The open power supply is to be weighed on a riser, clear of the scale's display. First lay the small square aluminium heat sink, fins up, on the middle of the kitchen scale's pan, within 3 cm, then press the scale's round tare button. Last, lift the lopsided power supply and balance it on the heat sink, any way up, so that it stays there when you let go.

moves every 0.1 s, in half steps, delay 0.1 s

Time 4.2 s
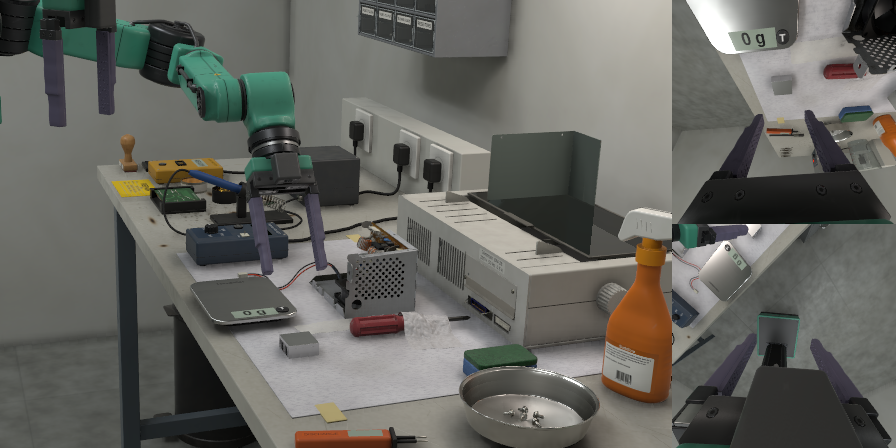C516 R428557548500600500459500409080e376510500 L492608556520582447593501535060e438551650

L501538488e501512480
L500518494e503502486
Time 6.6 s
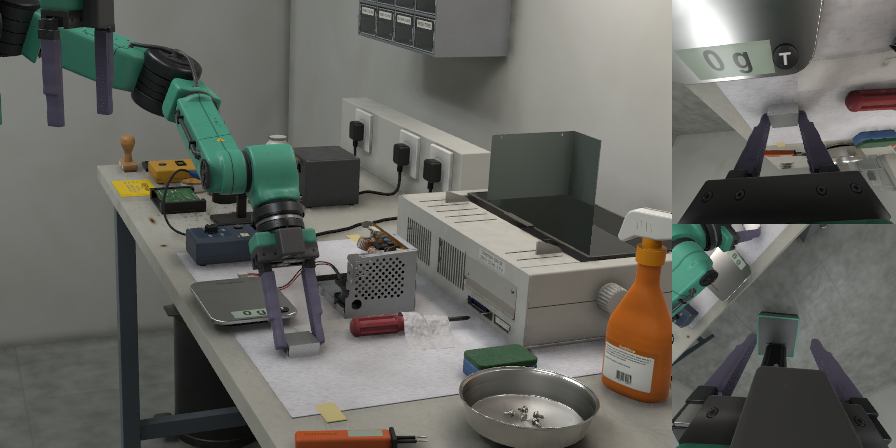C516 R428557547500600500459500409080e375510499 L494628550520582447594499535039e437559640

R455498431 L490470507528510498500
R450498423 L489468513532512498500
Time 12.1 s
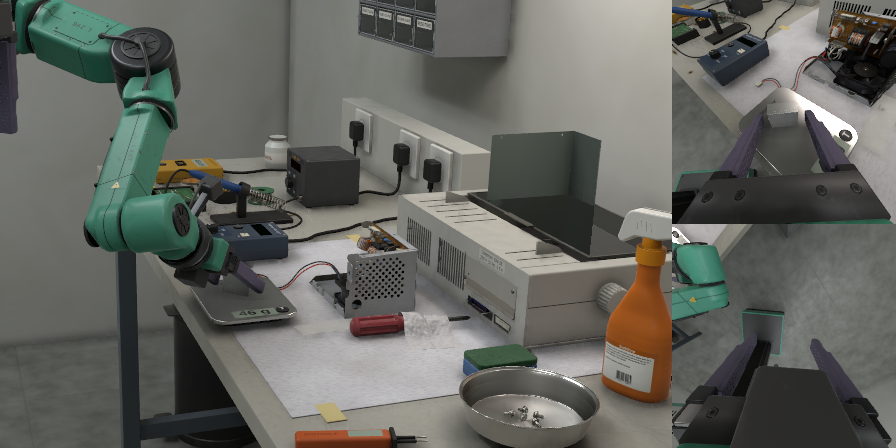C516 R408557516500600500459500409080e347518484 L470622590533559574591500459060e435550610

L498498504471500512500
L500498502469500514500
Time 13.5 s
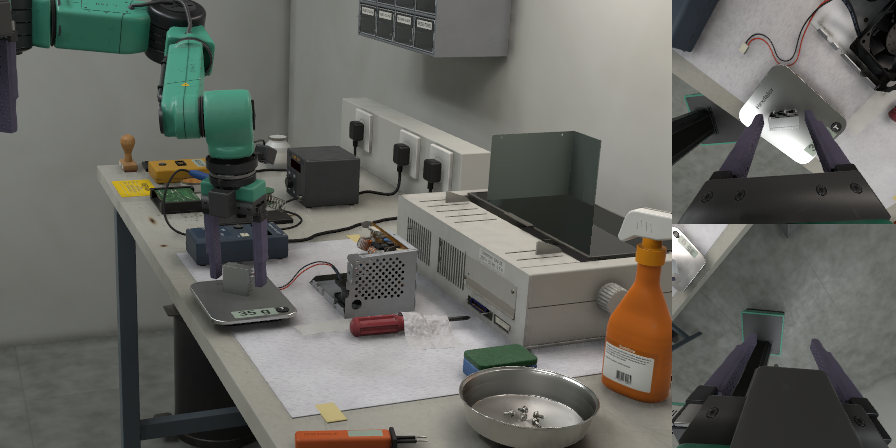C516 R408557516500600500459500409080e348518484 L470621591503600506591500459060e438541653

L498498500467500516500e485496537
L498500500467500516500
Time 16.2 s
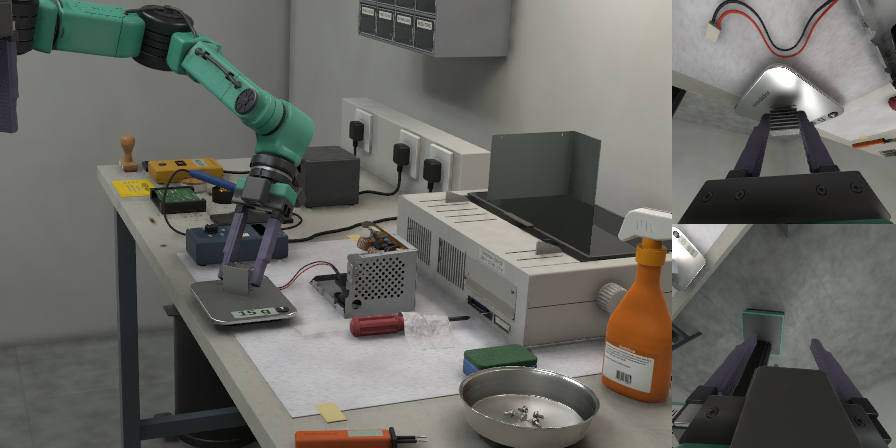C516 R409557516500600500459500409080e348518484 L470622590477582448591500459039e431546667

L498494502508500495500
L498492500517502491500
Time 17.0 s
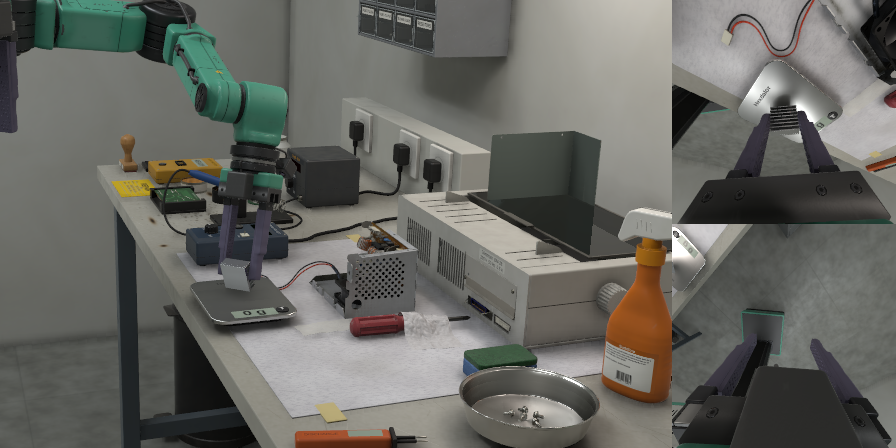C516 R408557516500600500459500409080e348518484 L471619591494597478589496454039e434541663

L498496502533504480500
L498496502531504480500
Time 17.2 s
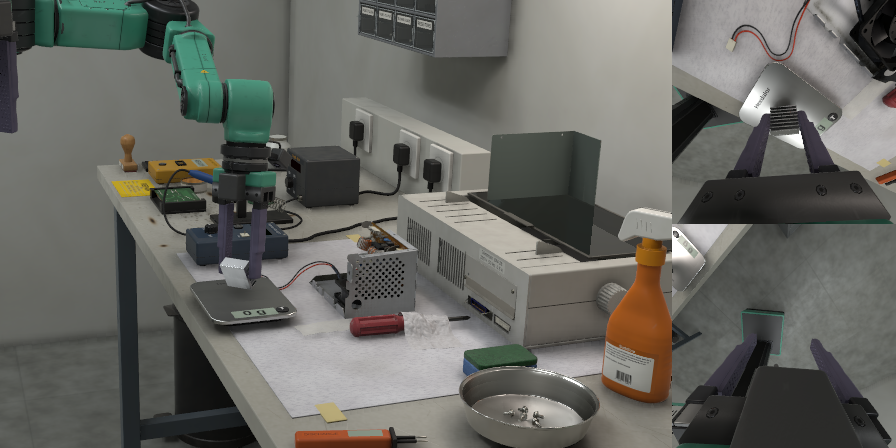C516 R408557516500600500459500409080e348518484 L471619591499599488588495452039e435541661

L498498502533506482500
L498500502533506482500
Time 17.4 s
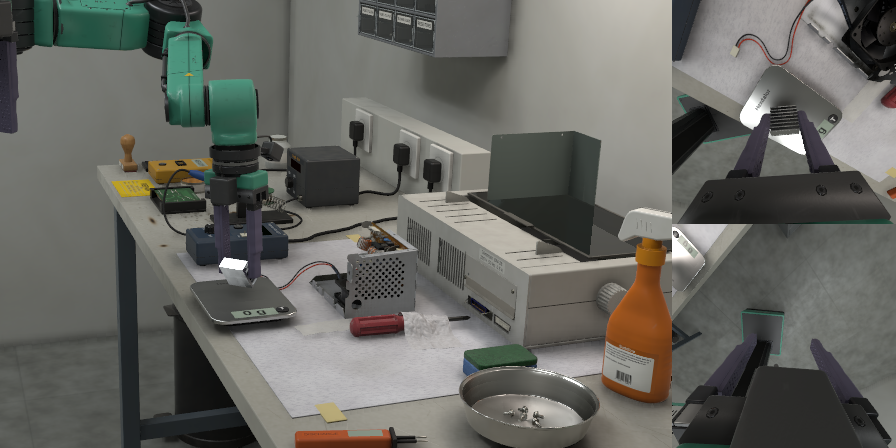C516 R408557516500600500459500409080e348518484 L471619591506600499587494450039e437540658

L500500500533506480500
L500500500533506480500
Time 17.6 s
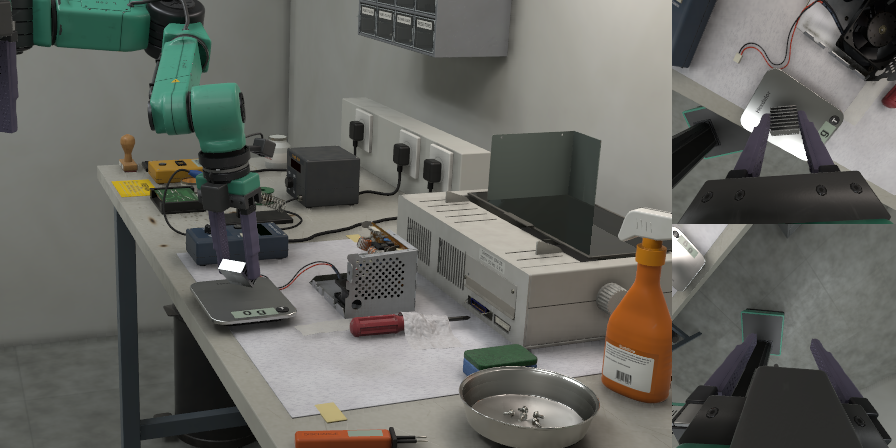C516 R408557516500600500459500409080e348518484 L471619591513598512585495448039e439540652

L498500502533504480500
L498502502531504480500
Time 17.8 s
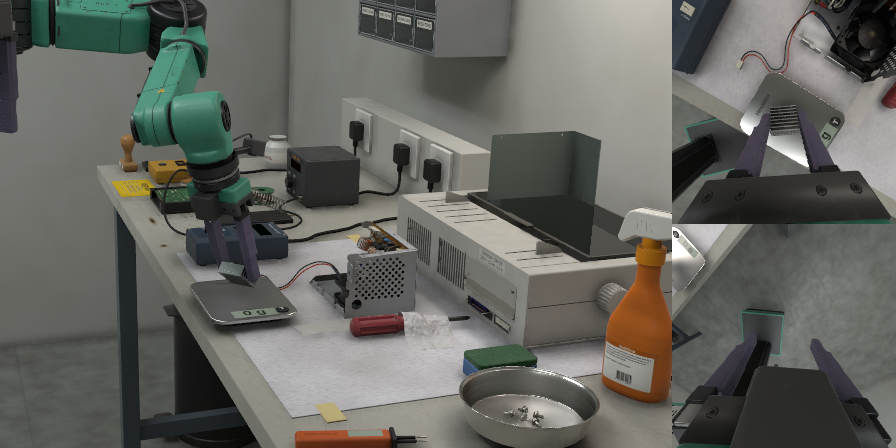C516 R408557516500600500459500409080e348518484 L471619591521595523583495445039e440541647

L498504502531506480500e506502439
L498504502533506480500
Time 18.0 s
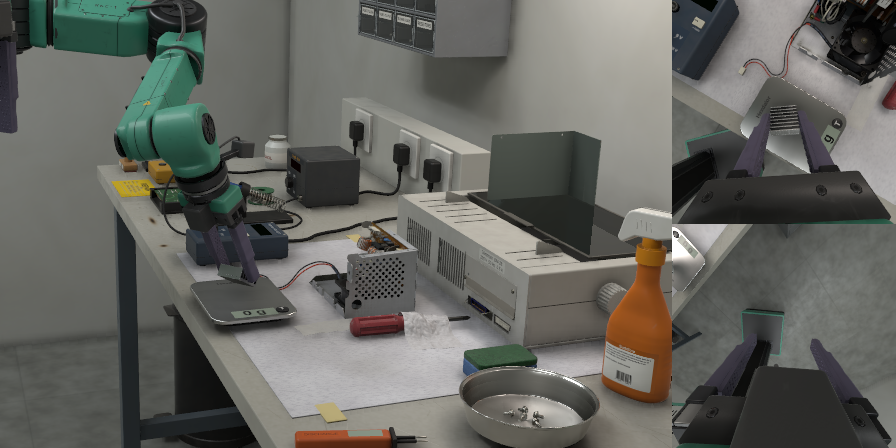C516 R408557516500600500459500409080e348518484 L471620591528590534582495443039e441541641

L498504500533504480500
L498506500533504480500
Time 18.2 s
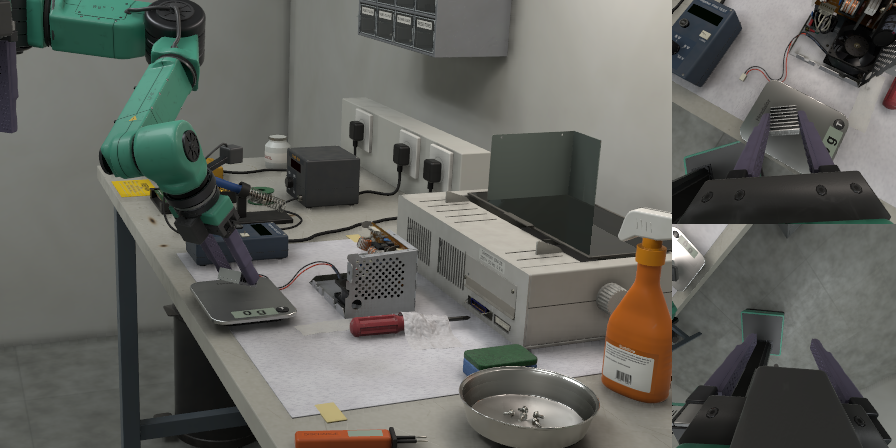C516 R408557516500600500459500409080e348518484 L471620591536583543581496441039e442542634

L498504502533506480500
L498504502529506482500
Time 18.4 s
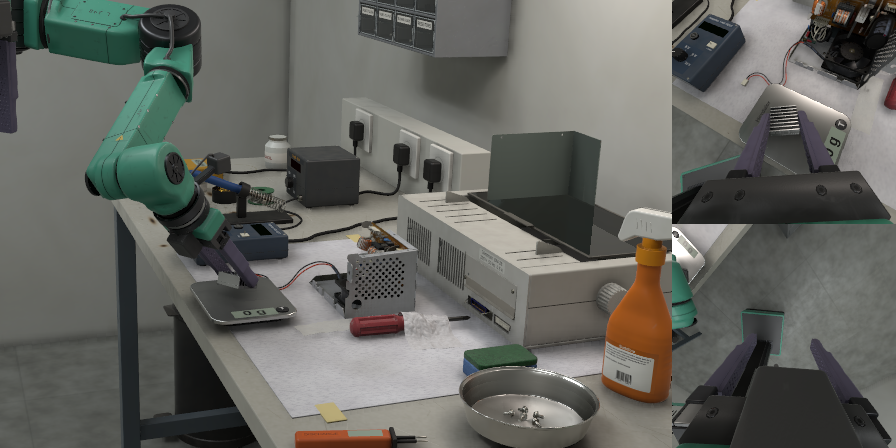C516 R408557516500600500459500409080e348518484 L471621591542574553580497440039e441544626

L498508502525504484500
L498508502517502489500
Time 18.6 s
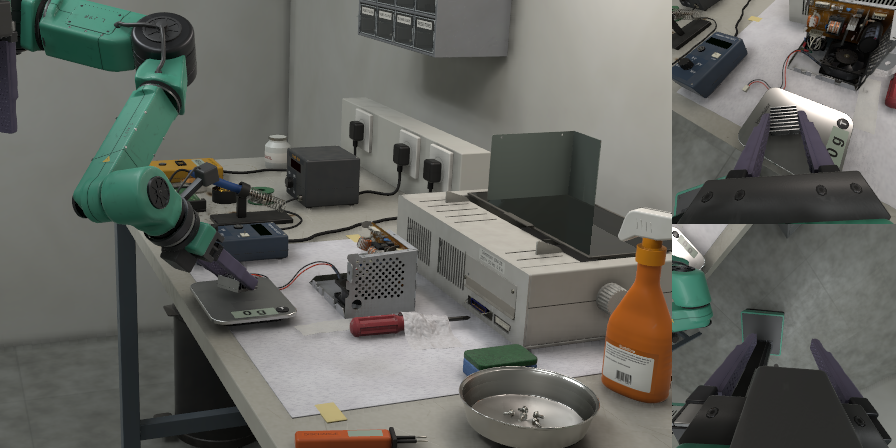C516 R408557516500600500459500409080e348518484 L471621591548564560578499438039e440546621

L498506502508502495500
hold
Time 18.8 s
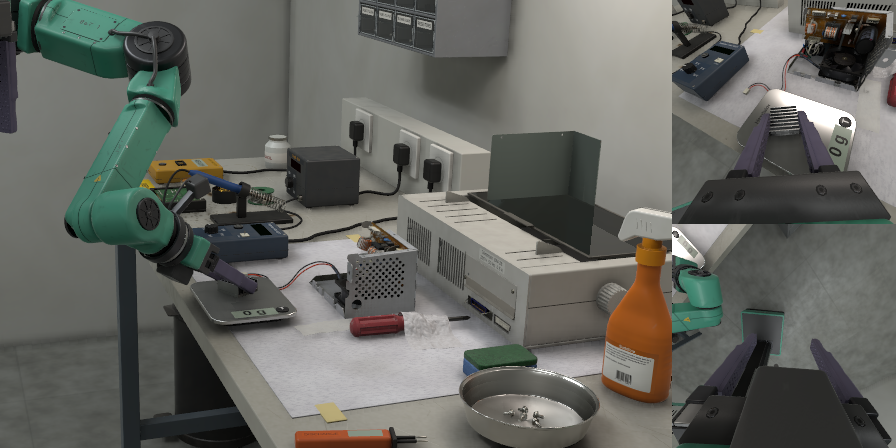C516 R408557516500600500459500409080e348518484 L471623591552557564578500437039e438549616

L498502502500500500500
L498500502
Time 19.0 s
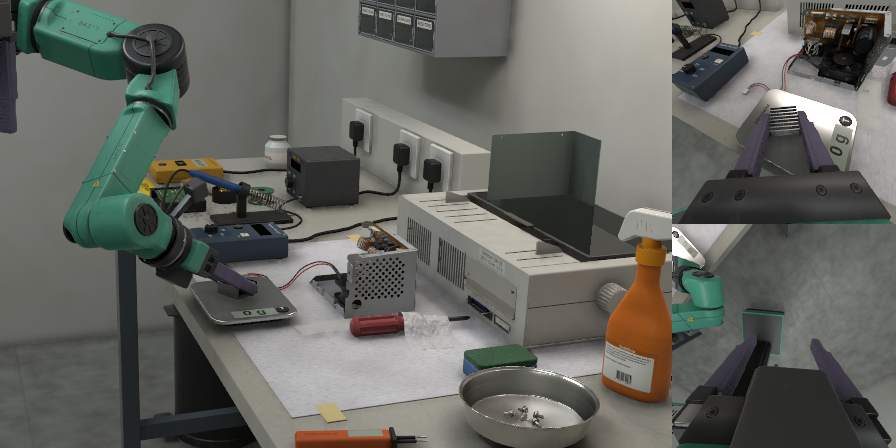C516 R408557516500600500459500409080e348518484 L471623591552556564577500436039e438549616

hold
hold
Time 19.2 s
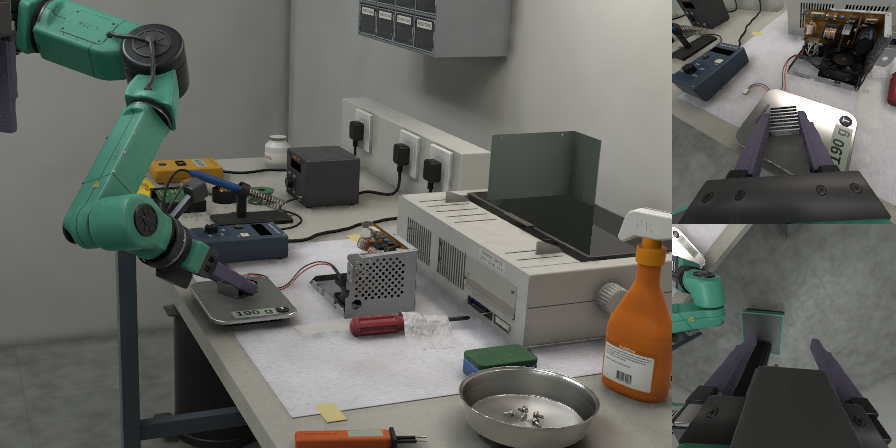C516 R408557516500600500459500409080e348518484 L471623591552556564577500437039e438549616

L500500502500500500517
hold
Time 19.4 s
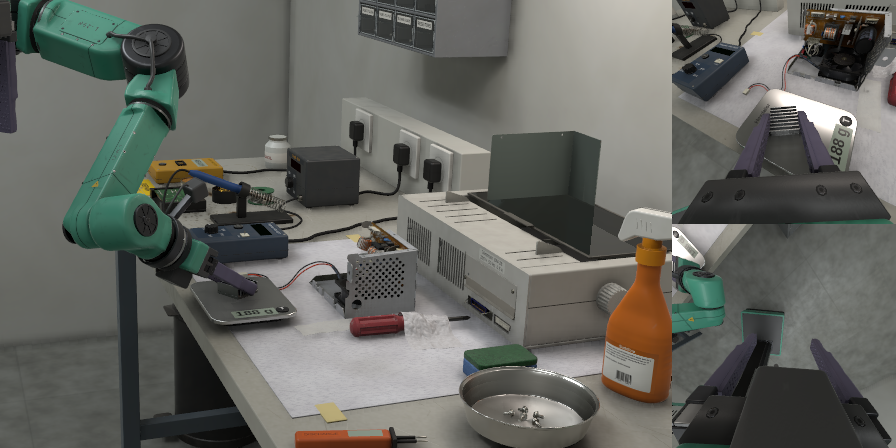C516 R408557516500600500459500409080e348518484 L471623591552556564577500437039e438549616

hold
hold
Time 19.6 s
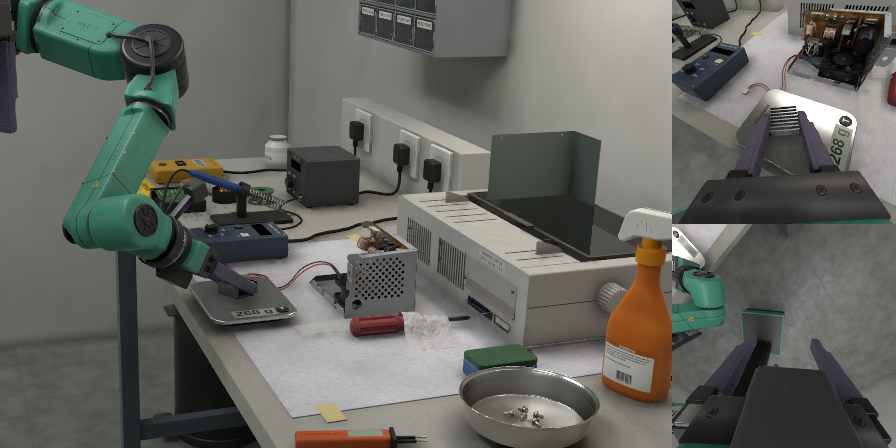C516 R408557516500600500459500409080e348518484 L471623591552556564577500437048e438549616

hold
hold
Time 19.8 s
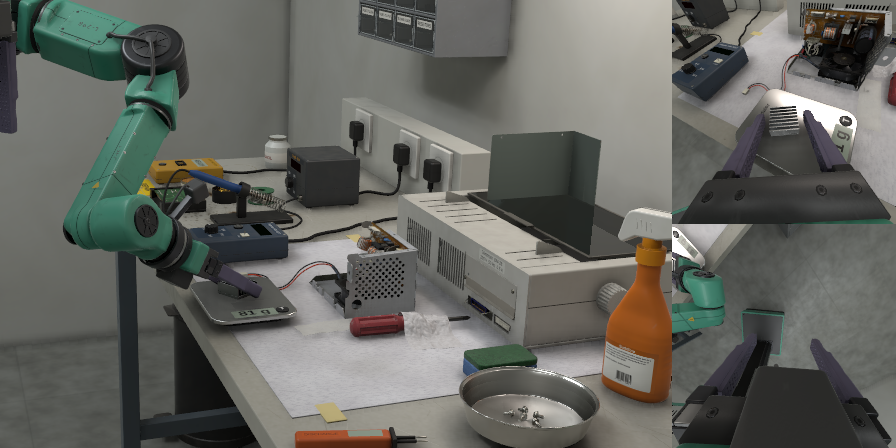C516 R408557516500600500459500409080e348518484 L471623591552556564577500437056e438550616

L498494502498502502500
L500484502494502506500
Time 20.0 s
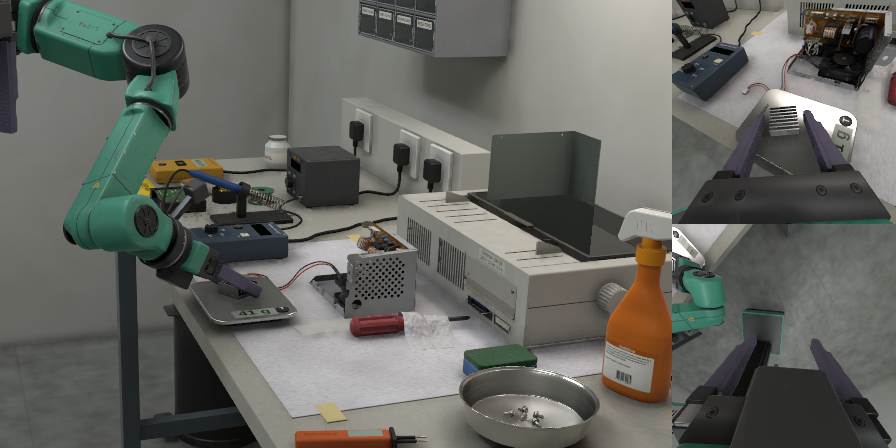C516 R408557516500600500459500409080e348518484 L471623591552556564577500437056e438550616

L500478500487504513500
L502474500479506520500
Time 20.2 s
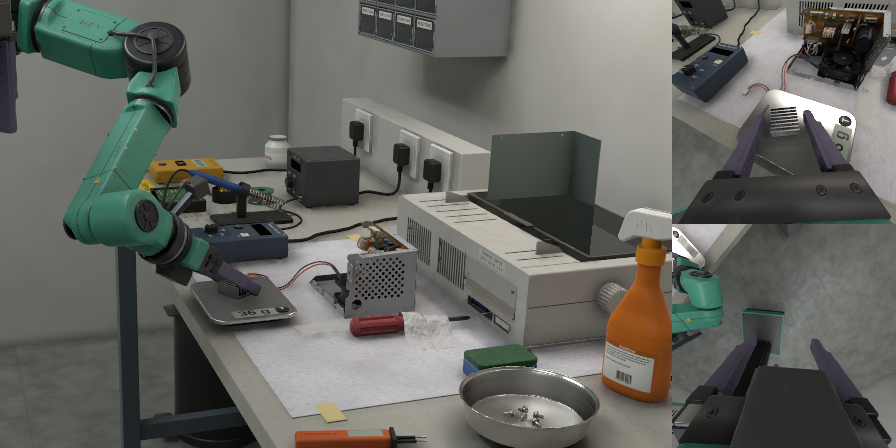C516 R408557516500600500459500409080e348518484 L471622591552558563577501436056e438548617

L506474498476508524500
L508478493476508526500
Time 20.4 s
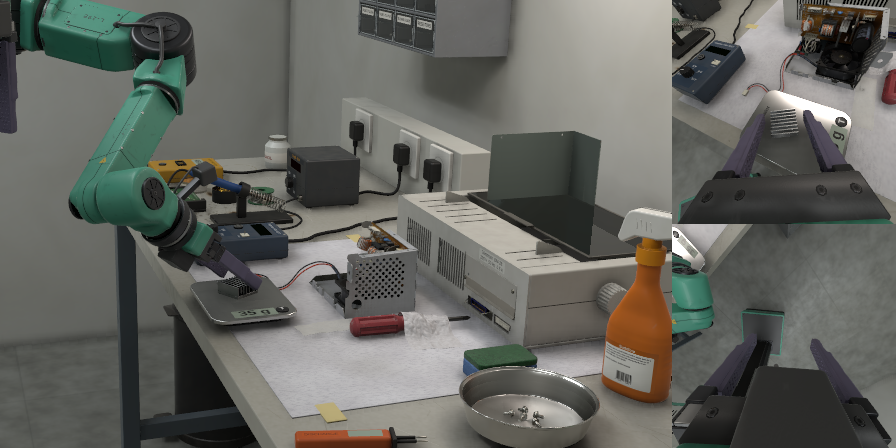C516 R408557516500600500459500409080e348518484 L471619591549566557575501434056e440544623

L508484493480508524500
L506488494483506519500
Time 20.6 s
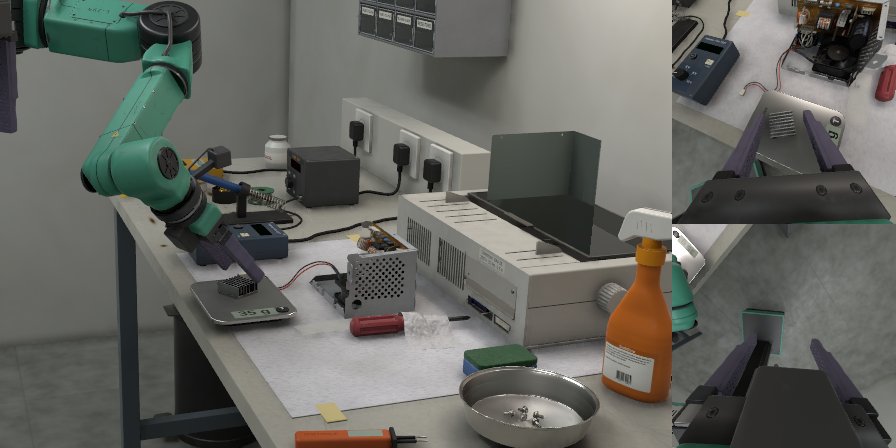C516 R408557516500600500459500409080e348518484 L472617590544576549573502431056e441541629

L504492496489504511500
hold
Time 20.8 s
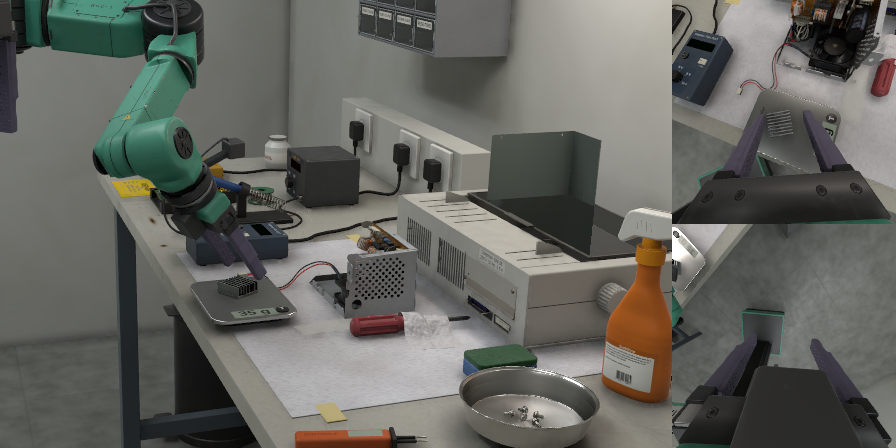C516 R408557516500600500459500409080e348518484 L473616589539582543571503429056e442540633

hold
L498498500500500500500
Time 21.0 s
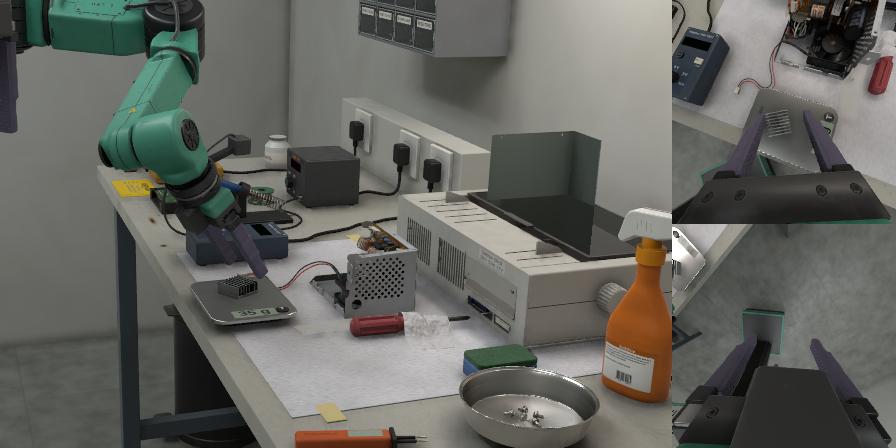C516 R408557516500600500459500409080e348518484 L473615589538583541570503429056e442539634

hold
L504498498496500504460
L511498489493502509460e500494500
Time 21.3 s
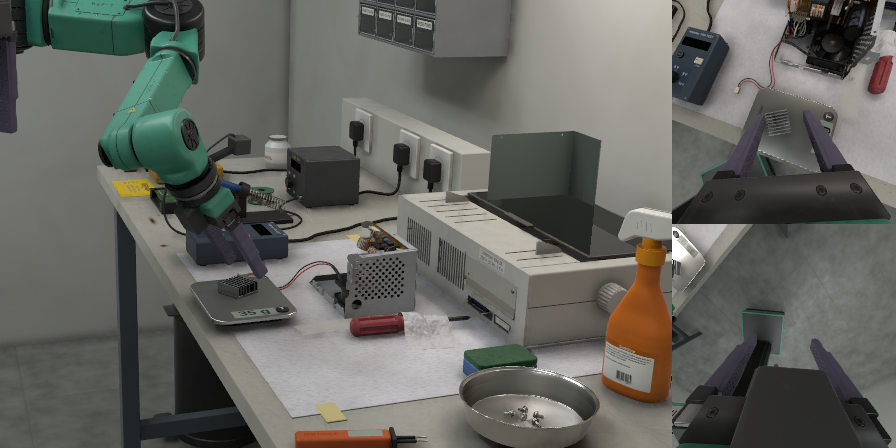C516 R408557516500600500459500409080e348518484 L473615589538583541570503429056e442539634

L520496478487504513460e500494500
L530498468481506519474e500498498
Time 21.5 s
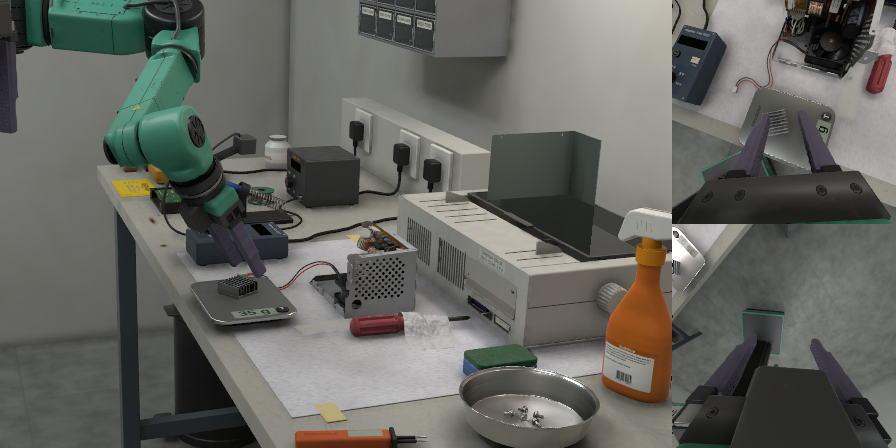C516 R408557516500600500459500409080e348518484 L475615587535585538570503428026e442539634

L534500465478508524500e500500498
L532504466476508524500e500504496
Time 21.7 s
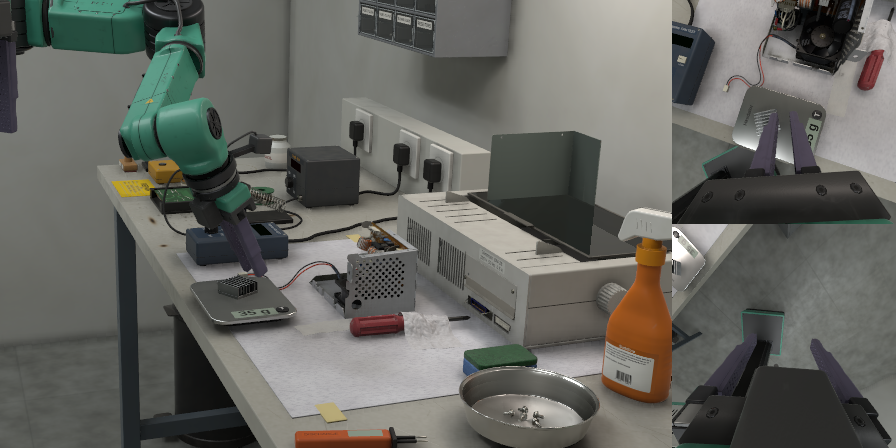C516 R408557516500600500459500409080e348518484 L478615584530590532568504427016e442538634

L528510470476508524500
L524516474478508524500
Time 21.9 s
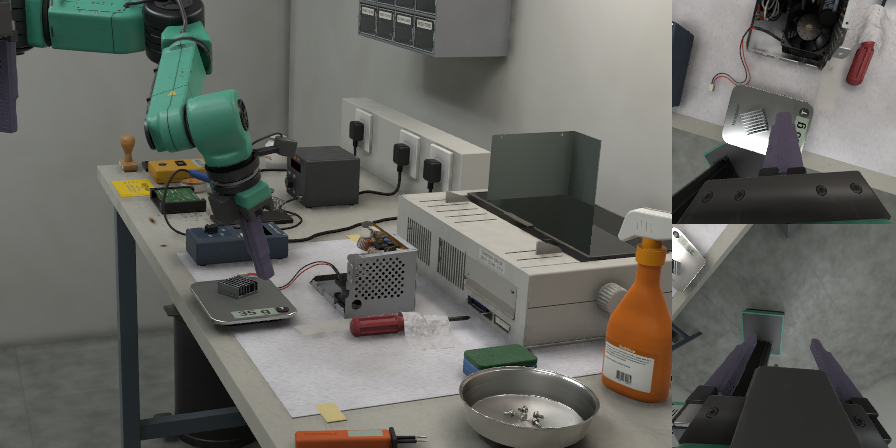C516 R408557516500600500459500409080e348518484 L482616579520596521565503424000e442539633

L519522481478508522500
L513526485476508522500
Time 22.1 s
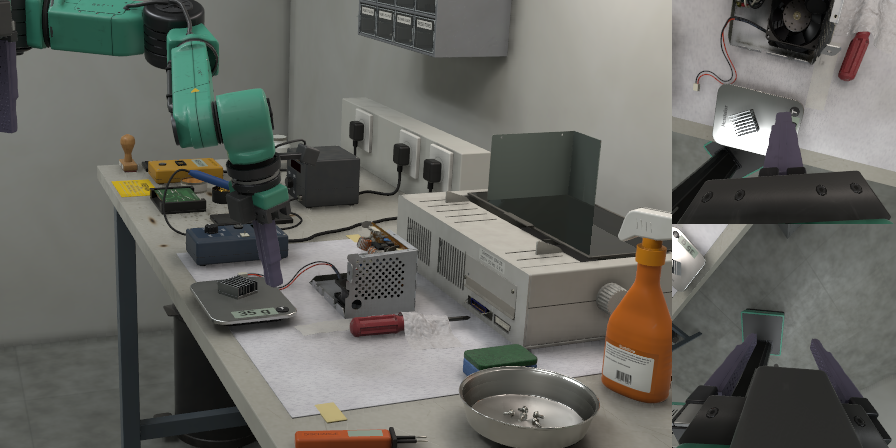C516 R408557516500600500459500409080e348518484 L484617577513598515563503422000e442540632

L507526491479506518500
L502526498489504511500
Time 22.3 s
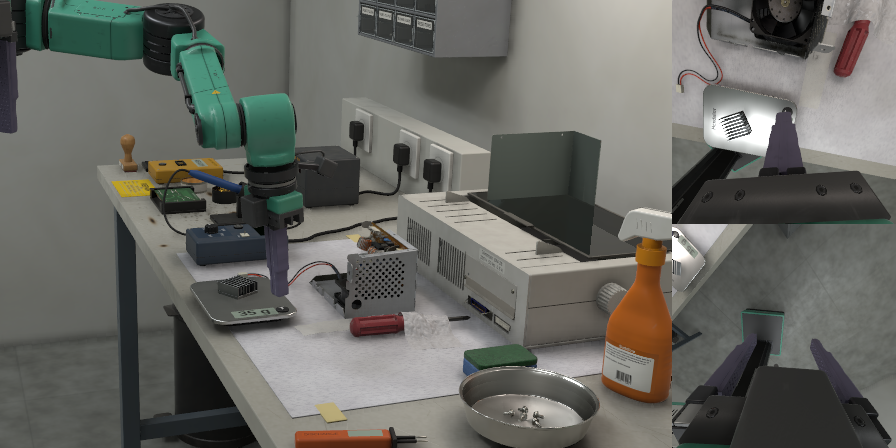C516 R408557516500600500459500409080e348518484 L486621575505600506560501420000e441543632

L500522500494502504500
L498516500
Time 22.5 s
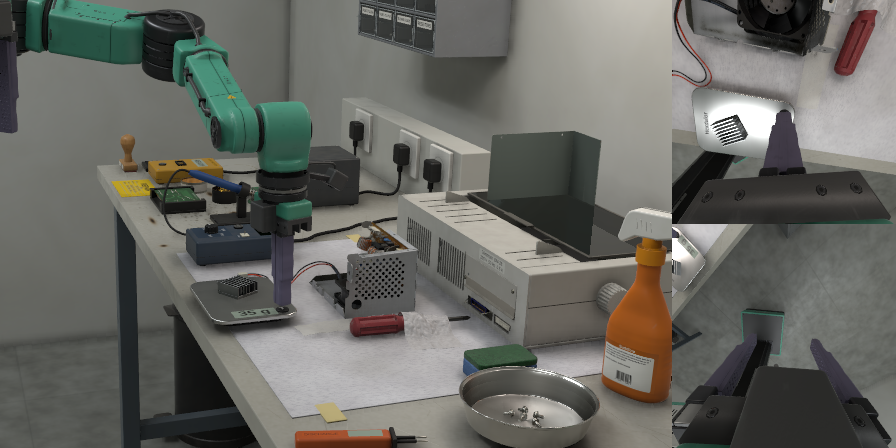C516 R409557516500600500459500409080e348518484 L487624575500600501559501419000e441545631

L498510502500500500500
hold
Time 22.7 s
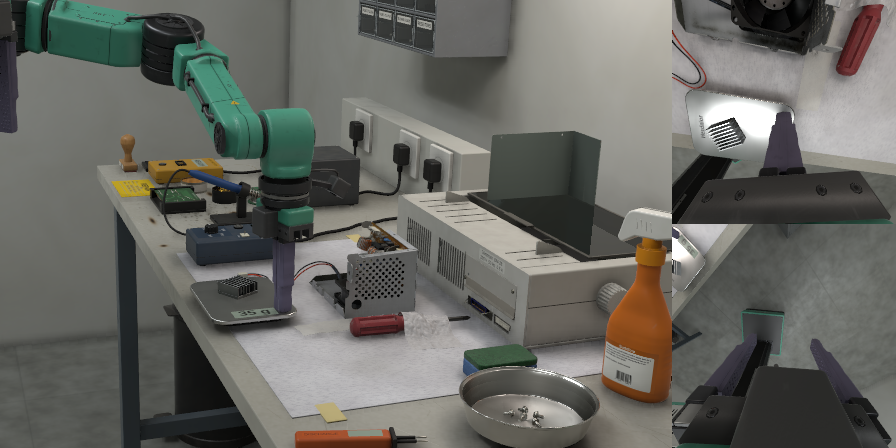C516 R408557516500600500459500409080e348518484 L487625575500600500559500419000e441546631

L498496502
L498480502
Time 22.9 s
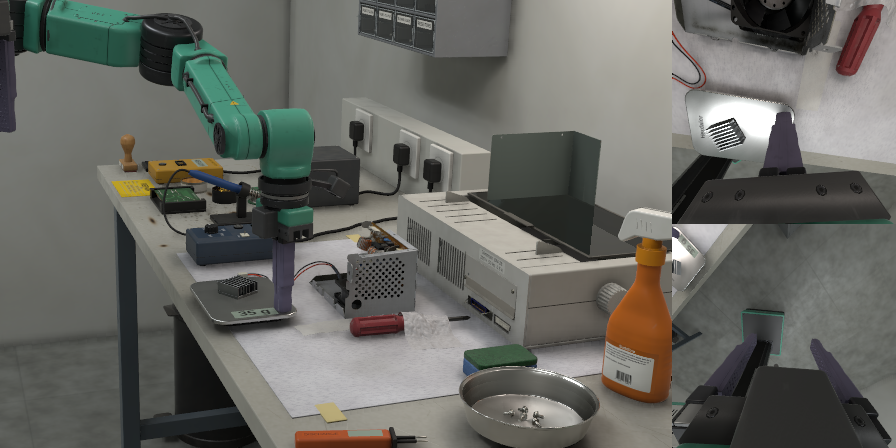C516 R408557516500600500459500409080e348518484 L487625575500600500559500419000e441546631

L498464502
L496456502
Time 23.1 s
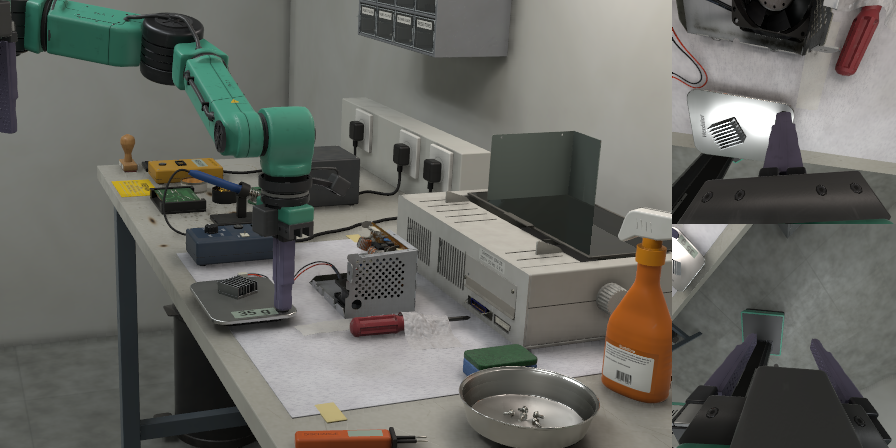C516 R409557516500600500459500409080e348518484 L487623575500600500559500419000e441544632

L494464502
L496482502e500488498
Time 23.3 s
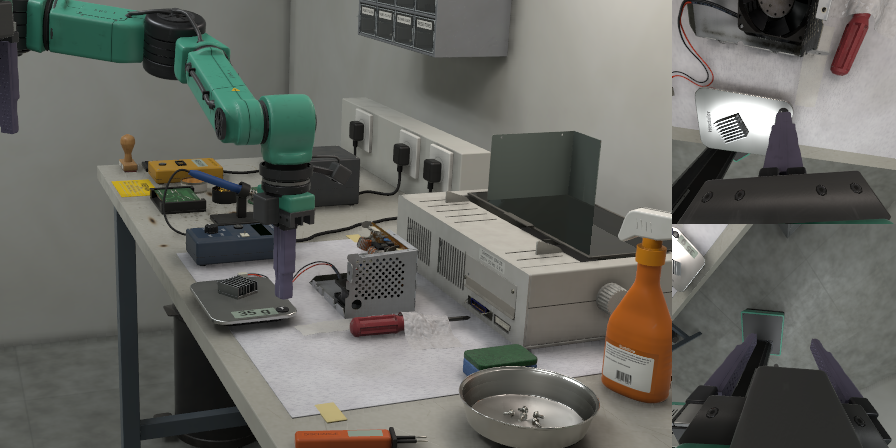C516 R409557516500600500459500409080e348518484 L487618575500600500559500419000e441542633

hold
hold
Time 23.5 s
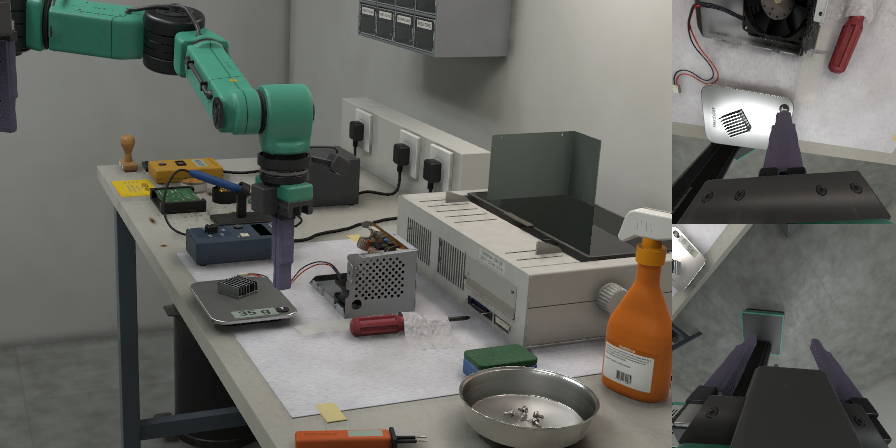C516 R408557516500600500459500409080e347518484 L486617575500600500559500419000e441542633

hold
hold
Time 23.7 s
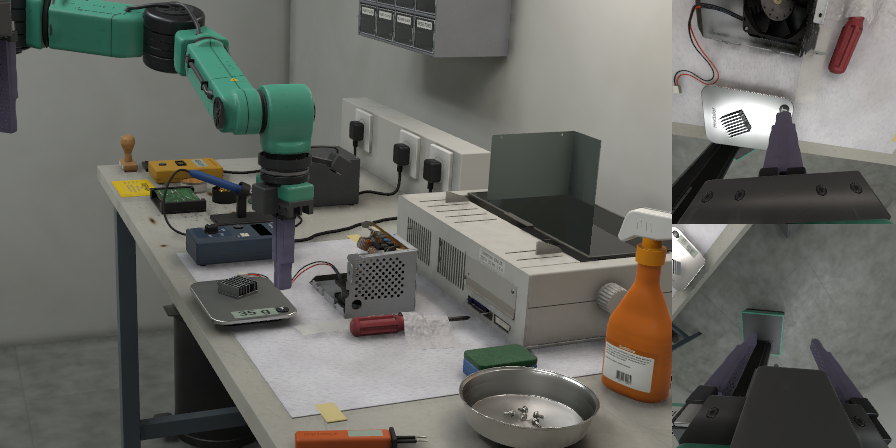C516 R408557516500600500459500409080e347518484 L487617575500600500559500419000e441541633

L502488502502502496540
L508480505505504492540
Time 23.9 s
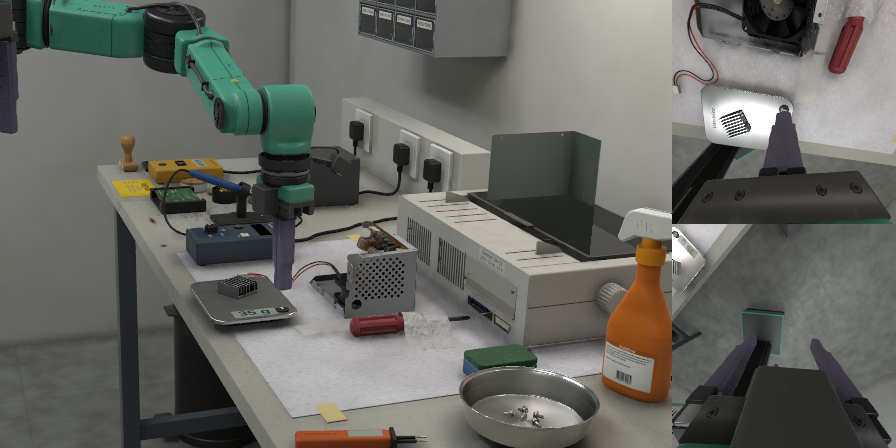C516 R409557516500600500459500409080e347518484 L487617575500600500559500419000e441542633

L517468509509506483540
L523460512512506477523
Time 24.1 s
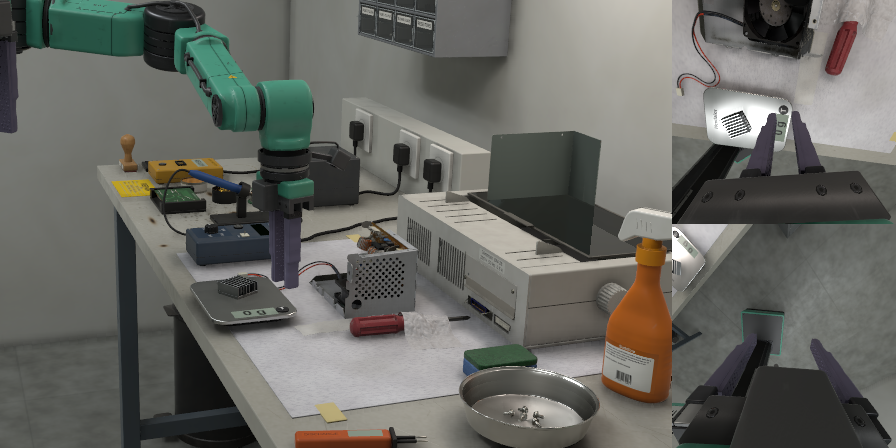C516 R408557516500600500459500409080e347518484 L488615575503600502558500418037e442541633

L529456516514508473500
L533458518516508473500
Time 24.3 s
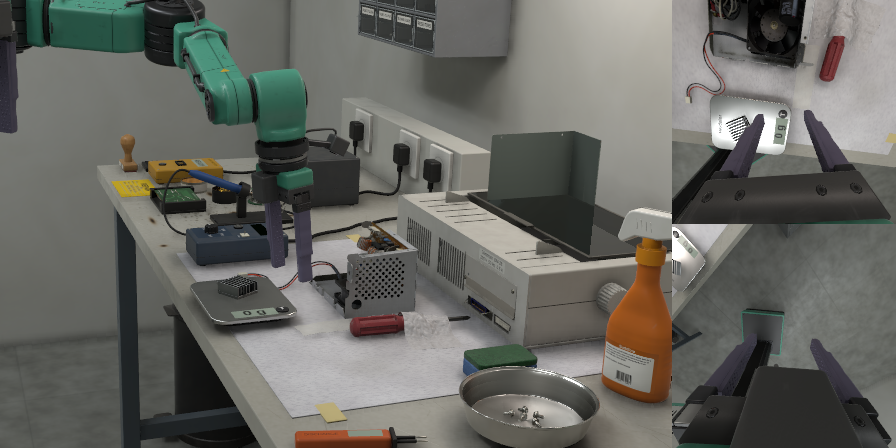C516 R408557516500600500459500409080e347518484 L491610576514599507555499417060e442537634

L538464519516508473500
L540468519516510471500
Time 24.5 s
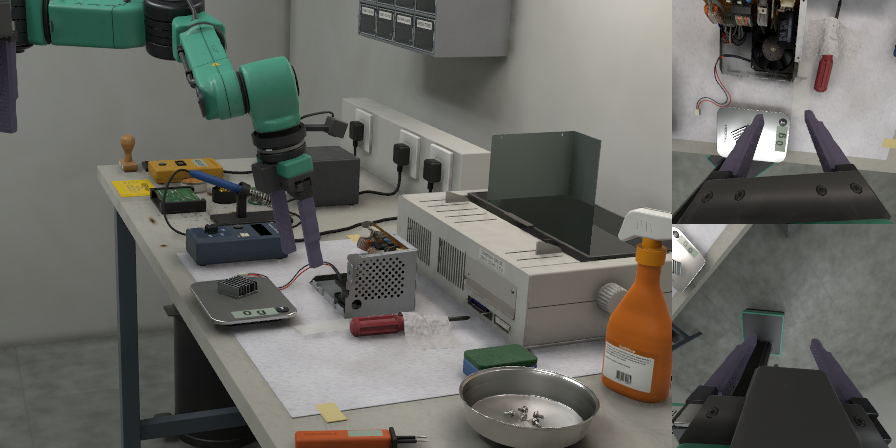C516 R408557516500600500459500409080e347518484 L494607578522597511553498415060e442536634

L542474521516510471500
L544478519516508471500
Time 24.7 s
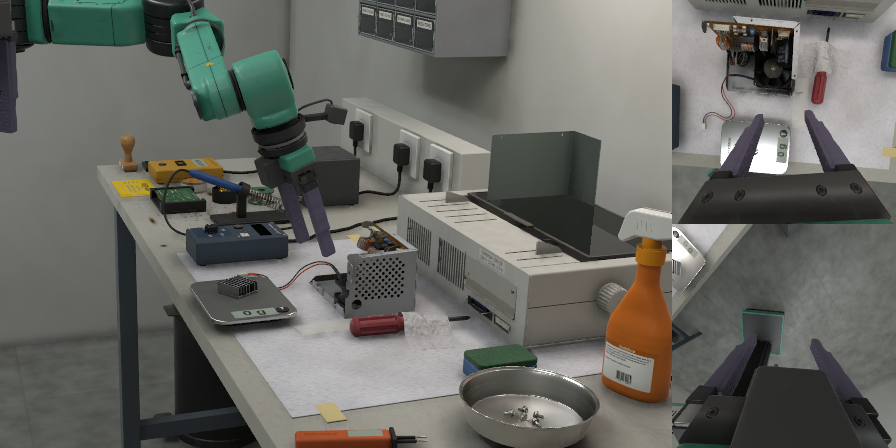C516 R408557516500600500459500409080e347518484 L500603580535592517549498413060e442535634

L544484519516508473500e499496492
L542488519516508473500e500498494
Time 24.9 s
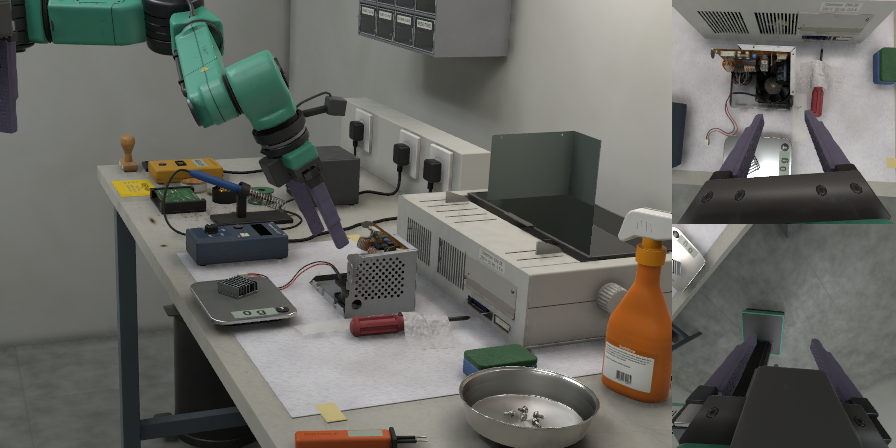C516 R408557516500600500459500409080e347518484 L503601582542588520547498412060e442535634

L538492519516508473500e500502496
L533496518514508473500e500504498
